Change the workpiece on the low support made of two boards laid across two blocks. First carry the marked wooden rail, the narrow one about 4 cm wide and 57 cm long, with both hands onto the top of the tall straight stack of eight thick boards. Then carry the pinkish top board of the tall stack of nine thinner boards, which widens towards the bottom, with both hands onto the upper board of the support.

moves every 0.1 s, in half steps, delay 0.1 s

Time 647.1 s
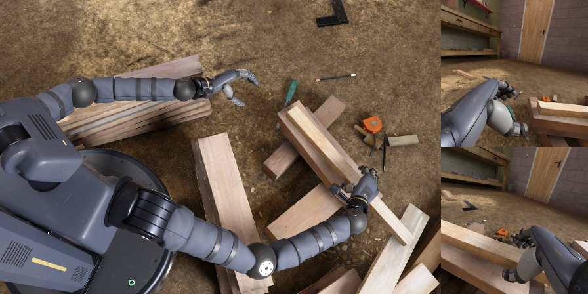C569 R609843358492586551576472559060t515509624i521585626m504585625r488585622l472586610e525795285 L522823424575562478451531419068t515495625i521412626m504412625r488411622l473409609e395793406

Rt500504500i500496500m500495500r500495500l500497500
Rt500504500i500495500m500495500r500495500l500496500
Rt500504500i500495500m500495500r500495500l500496500
Rt500504500i500495500m500495500r500495500l500496500
Rt500504500i500495500m500495500r500495500l500496500
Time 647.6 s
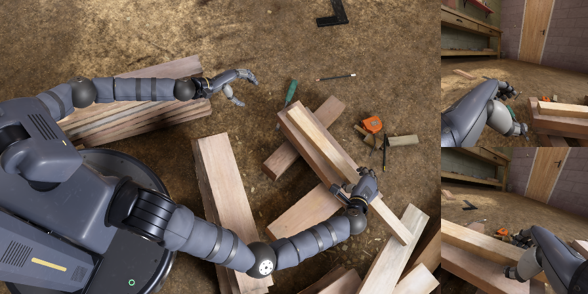C569 R609844358492586551576472559048t515515624i521578626m504577625r488578622l472580609e525795286 L522823424575562478451531419068t515495625i521412626m504412625r488411622l473409609e395793406

Rt500504500i500494500m500495500r500495500l500496500
Rt500504500i500494500m500495500r500495500l500496500
Rt500504500i500494500m500495500r500495500l500496500
Rt500501500i500500499m500495500r500495500l500496500
Rt500511498i500493498m500498499r500495500l500494500
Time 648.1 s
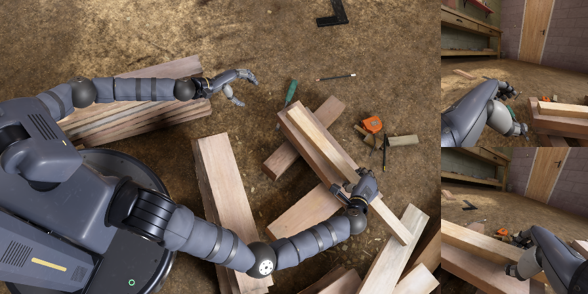C569 R609843358492586551576472559038t515518625i521572626m504571625r488570622l472574609e525795286 L522823424575562478451531419068t515495625i521412626m504412625r488411622l473409609e395793406

Rt502524494i500487497m500496498
R499500502t503534489i499482495m500493497r500495499
R491500511501496498500 L500502500
R481498523501492498500i499481495m500491497r500494498l501498499 L500504500
R466498537500486500500 L500508500e503494503
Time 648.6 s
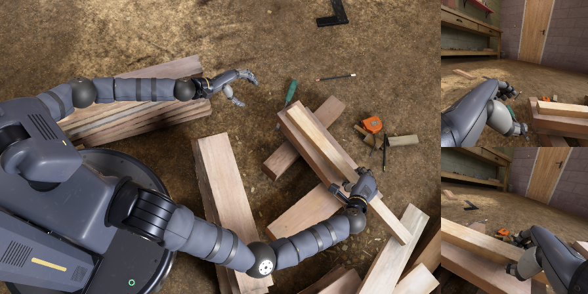C569 R608844359491586551575472560034t516521624i520572625m504570625r487568622l472569610e525795286 L522823424575562478451531419068t515495625i521412626m504412625r488411622l473409609e395793406

R457498548500482500500t502531490l500498500 L500510500
R451498555500478500500t501532490m501492498r501496499 L499510502
R448498558500476500500 L500512500
R447498560500476500500t499532489l500498500 L500512500
R447498560500476500500 L500512500
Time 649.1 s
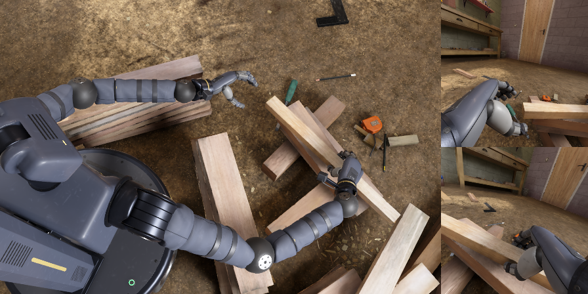C569 R595843373481586548562472573034t518521624i520572625m504569625r488566621l472567609e525797289 L522826424575562478451531419068t515495625i521412626m504412625r488411622l473409609e395793406

R447498560500476500500e502504525 L500512500
R450498557501478498500e502502525 L500512500
R460498545503482500500e501504524 L500510500
R471500531502488501500t498532489i501481495l501500500
R486500514500494500500 L500502500
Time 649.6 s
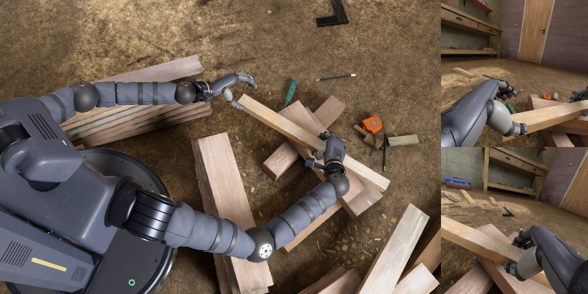C569 R582843387472585544547472584034t517521624i520571625m504569625r488567621l472567609e525799296 L522829424575562478451531419068t515495625i521412626m504412625r488411622l473409609e396795404

R496500505
R500500500l500498499
R500500500500500500500
L498502499
L498512499
